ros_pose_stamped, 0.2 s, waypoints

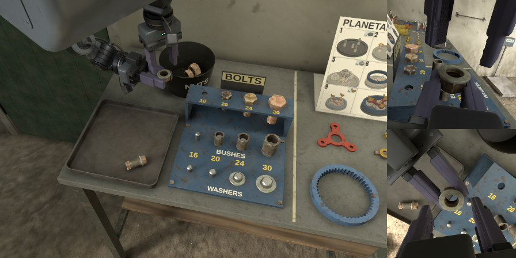R 255 97 246, 0 0 -100, 97 -25 0, 52. L 256 97 189, 26 -97 0, -97 -26 0, 29. Base. Camera -185 -409 804, 46 42 -78, 67 -74 1
right_pose: {position: {x: 0.2551, y: 0.0971, z: 0.2461}, orientation: {x: 0.790, y: 0.613, z: 0.001, w: 0.002}}
right_gripper: {position: 0.0516}
left_pose: {position: {x: 0.2558, y: 0.0972, z: 0.1893}, orientation: {x: 0.562, y: -0.429, z: 0.562, w: 0.430}}
left_gripper: {position: 0.0291}
base: {forward: 0.0000, left: 0.0000, turn_left: 0.000}

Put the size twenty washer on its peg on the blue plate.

right_pose: {position: {x: 0.2551, y: 0.0971, z: 0.2331}, orientation: {x: 0.790, y: 0.613, z: 0.002, w: 0.002}}
left_pose: {position: {x: 0.2561, y: 0.0976, z: 0.1894}, orientation: {x: 0.561, y: -0.429, z: 0.562, w: 0.430}}
left_gripper: {position: 0.0005}
base: {forward: -0.0002, left: 0.0000, turn_left: 0.000}
